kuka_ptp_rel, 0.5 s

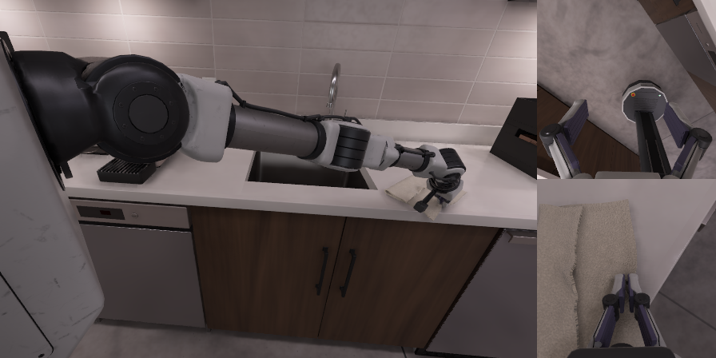R joints -7 72 28 133 -42 -35, -110 -1027 21, -4 -67 -75, -99 14 -8, 4. L joints 132 0 58 0 -74 0, 680 247 329, 0 0 -100, 0 -100 0, 96. Torso joints 732. Camera -233 -177 448, 64 -58 -50, -66 -75 4

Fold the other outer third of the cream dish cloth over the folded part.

R: PTP_REL {A1 23.19, A2 7.62, A3 2.46, A4 -40.73, A5 8.77, A6 5.18}
R: GRIP(6.2)
L: PTP_REL {A1 -0.04, A2 0.10, A3 -0.02, A4 0.00, A5 0.02, A6 -0.12}
